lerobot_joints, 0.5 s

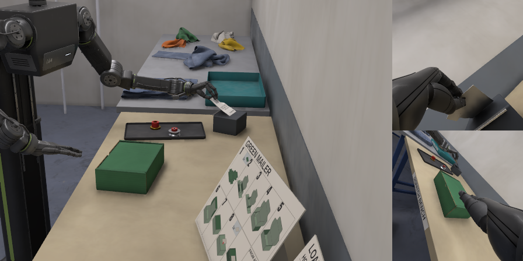R joints 22 97 -71 109 -10 29 61, 325 -361 118, 12 20 -97, 52 82 23, 25, tips 46 87 63, 22 121 81, 3 128 86, -14 119 86, -34 104 71. L joints 6 31 15 64 -41 35 67, 573 472 135, 83 -10 -54, -54 7 -84, 0, tips 13 -34 104, 17 -42 105, 3 -42 105, -10 -37 102, -23 -40 92. Torso joints 819. Base. Camera 1206 -1550 787, -31 88 -36, 94 34 2
{"right_j1.pos": 21.9, "right_j2.pos": 96.6, "right_j3.pos": -71.2, "right_j4.pos": 109.2, "right_j5.pos": -10.3, "right_j6.pos": 28.7, "right_j7.pos": 60.5, "right_grip.pos": 31, "right_thumb_x.pos": 46.5, "right_thumb_y.pos": 87.0, "right_thumb_z.pos": 62.8, "right_index_x.pos": 22.1, "right_index_y.pos": 120.7, "right_index_z.pos": 81.4, "right_middle_x.pos": 3.2, "right_middle_y.pos": 128.5, "right_middle_z.pos": 85.8, "right_ring_x.pos": -14.4, "right_ring_y.pos": 118.9, "right_ring_z.pos": 85.5, "right_little_x.pos": -33.6, "right_little_y.pos": 103.7, "right_little_z.pos": 71.0, "left_j1.pos": 6.1, "left_j2.pos": 30.6, "left_j3.pos": 15.4, "left_j4.pos": 64.0, "left_j5.pos": -41.2, "left_j6.pos": 35.1, "left_j7.pos": 67.1, "left_grip.pos": 0, "left_thumb_x.pos": 12.8, "left_thumb_y.pos": -33.5, "left_thumb_z.pos": 104.0, "left_index_x.pos": 17.5, "left_index_y.pos": -41.9, "left_index_z.pos": 105.3, "left_middle_x.pos": 3.1, "left_middle_y.pos": -41.5, "left_middle_z.pos": 105.0, "left_ring_x.pos": -10.4, "left_ring_y.pos": -37.2, "left_ring_z.pos": 101.8, "left_little_x.pos": -23.0, "left_little_y.pos": -40.0, "left_little_z.pos": 91.9, "t1.pos": 818.6, "forward.pos": 0.0, "left.pos": 0.0, "turn_left.pos": 0.0}

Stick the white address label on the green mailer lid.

{"right_j1.pos": 21.9, "right_j2.pos": 96.5, "right_j3.pos": -71.1, "right_j4.pos": 109.1, "right_j5.pos": -10.4, "right_j6.pos": 28.7, "right_j7.pos": 60.7, "right_grip.pos": 32, "right_thumb_x.pos": 46.5, "right_thumb_y.pos": 86.9, "right_thumb_z.pos": 62.8, "right_index_x.pos": 22.1, "right_index_y.pos": 120.7, "right_index_z.pos": 81.5, "right_middle_x.pos": 3.3, "right_middle_y.pos": 128.6, "right_middle_z.pos": 85.7, "right_ring_x.pos": -14.6, "right_ring_y.pos": 121.3, "right_ring_z.pos": 82.0, "right_little_x.pos": -33.7, "right_little_y.pos": 103.7, "right_little_z.pos": 71.1, "left_j1.pos": -0.6, "left_j2.pos": 44.7, "left_j3.pos": 7.2, "left_j4.pos": 81.1, "left_j5.pos": -42.1, "left_j6.pos": 18.1, "left_j7.pos": 85.8, "left_grip.pos": 0, "left_thumb_x.pos": 14.3, "left_thumb_y.pos": -46.0, "left_thumb_z.pos": 99.0, "left_index_x.pos": 16.6, "left_index_y.pos": -32.6, "left_index_z.pos": 101.3, "left_middle_x.pos": 3.7, "left_middle_y.pos": -37.3, "left_middle_z.pos": 102.6, "left_ring_x.pos": -10.3, "left_ring_y.pos": -37.2, "left_ring_z.pos": 101.4, "left_little_x.pos": -23.0, "left_little_y.pos": -40.1, "left_little_z.pos": 92.0, "t1.pos": 818.6, "forward.pos": 0.1, "left.pos": 0.0, "turn_left.pos": 0.0}
